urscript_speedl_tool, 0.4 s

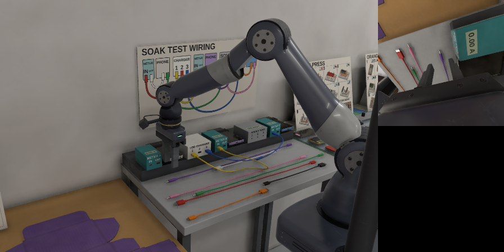R -54 514 1040, 0 100 0, -55 0 83, 40. Base. Camera 591, 0 35 94, 100 -1 0

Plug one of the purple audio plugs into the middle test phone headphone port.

speedl(in_tool([-0.011, -0.004, 0.062, -0.12, 0.00, 0.00]), a=5)
rq_move(220)
set_base([0.000, 0.000, 0.000])
